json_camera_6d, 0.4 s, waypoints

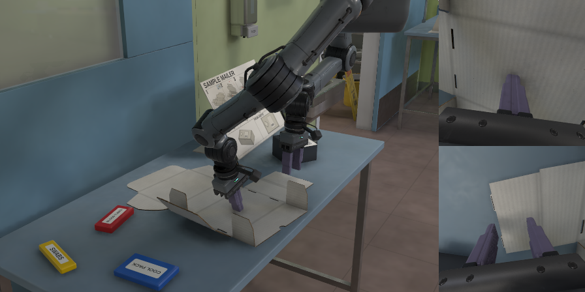R 230 70 1653, -4 95 31, -65 21 -73, 48. L 51 172 1482, 23 79 57, -63 56 -54, 0. Base. Camera 1574, -2 -93 -37
{"right": {"position": [0.230, 0.070, 1.653], "rotation": [0.761, 0.226, -0.608, -0.648, 0.208, -0.733], "gripper": 0.048}, "left": {"position": [0.051, 0.172, 1.482], "rotation": [0.744, 0.234, -0.626, -0.629, 0.563, -0.537], "gripper": 0.000}, "base": [0.000, 0.000, 0.000]}

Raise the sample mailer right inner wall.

{"right": {"position": [0.237, 0.088, 1.668], "rotation": [0.790, 0.211, -0.576, -0.613, 0.219, -0.759], "gripper": 0.048}, "left": {"position": [0.052, 0.178, 1.484], "rotation": [0.746, 0.229, -0.626, -0.624, 0.570, -0.535], "gripper": 0.000}, "base": [0.000, 0.000, -0.001]}
